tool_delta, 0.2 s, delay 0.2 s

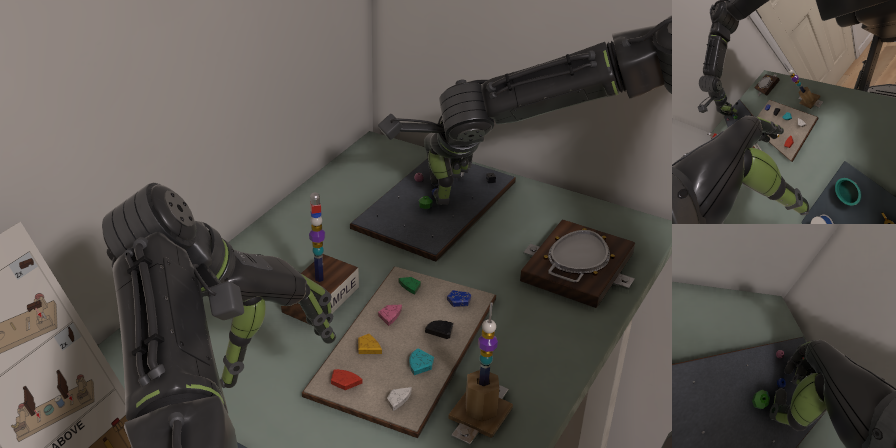R 134 776 1181, 0 100 -1, -6 1 100, 14, tips 18 27 106, 17 67 108, 6 44 74, -10 40 66, -22 39 60. L -82 653 698, 2 100 -1, -83 1 -56, 96, tips 15 12 123, 21 -106 124, 4 -106 125, -13 -107 122, -28 -104 102. Base. Camera 789, -2 57 82, 100 3 0

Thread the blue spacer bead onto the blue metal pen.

R500501504500500500499t500503500i500497500m500500499r500500500l500500500 L500500500 B500500500
